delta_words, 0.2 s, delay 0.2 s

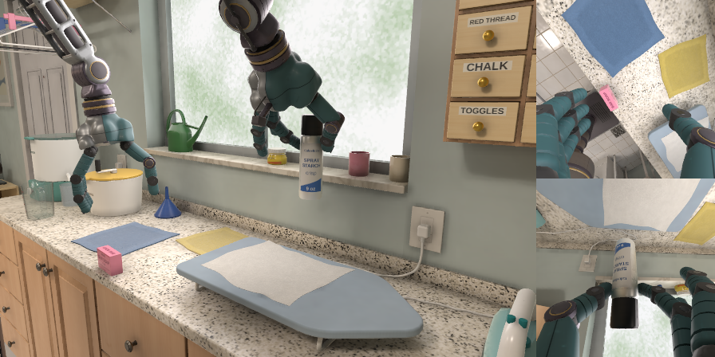R 100 93 892, 40 74 54, -81 0 59, 50, tips 0 -41 232, 37 125 232, 0 36 234, -37 124 232. L -435 268 1083, 13 99 5, 93 -14 33, 160, tips 0 95 232, 37 -93 235, 0 -93 235, -37 -93 235. Camera 485, 0 20 98, 100 0 0

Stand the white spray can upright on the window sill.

R left 15 up 17 away 34 tipaway 0 close 15t500512497i500500500m500480494r500500500 L right 0 close 5t500497500i500502500m500502500r500502500
